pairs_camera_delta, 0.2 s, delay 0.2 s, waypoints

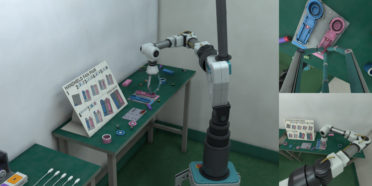R 87 -4 2425, 0 90 44, 44 -40 81, 13, tips 0 -13 199, 11 7 200, -11 6 199. Base. Camera 1097, 0 -90 -44

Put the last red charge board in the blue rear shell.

position x=+0 y=-5 z=-2 grip=+1 thumb thumb_x=+0 thumb_y=+0 thumb_z=+0 index index_x=+0 index_y=+0 index_z=+0 middle middle_x=+0 middle_y=+0 middle_z=+0 | base forward=+0 left=+0 turn_left=+0.0
